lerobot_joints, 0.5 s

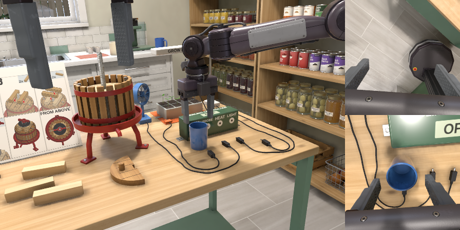R joints 16 -5 -13 67 10 -84 37, 523 -121 103, 0 0 -100, -54 -84 0, 74. L joints -34 115 19 115 -65 11 128, 404 380 353, 0 0 -100, 0 -100 0, 110. Torso joints 931. Camera 166 592 399, 50 -79 -34, -85 -52 -5
{"right_j1.pos": 16.2, "right_j2.pos": -4.9, "right_j3.pos": -12.8, "right_j4.pos": 67.3, "right_j5.pos": 10.0, "right_j6.pos": -84.1, "right_j7.pos": 36.7, "right_grip.pos": 67, "left_j1.pos": -34.2, "left_j2.pos": 114.8, "left_j3.pos": 19.0, "left_j4.pos": 114.6, "left_j5.pos": -65.4, "left_j6.pos": 11.2, "left_j7.pos": 128.4, "left_grip.pos": 100, "t1.pos": 930.8}

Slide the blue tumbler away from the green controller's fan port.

{"right_j1.pos": 16.0, "right_j2.pos": -4.9, "right_j3.pos": -12.9, "right_j4.pos": 67.3, "right_j5.pos": 10.0, "right_j6.pos": -83.6, "right_j7.pos": 36.8, "right_grip.pos": 67, "left_j1.pos": -34.3, "left_j2.pos": 114.9, "left_j3.pos": 19.0, "left_j4.pos": 114.6, "left_j5.pos": -65.4, "left_j6.pos": 11.2, "left_j7.pos": 128.4, "left_grip.pos": 100, "t1.pos": 930.8}
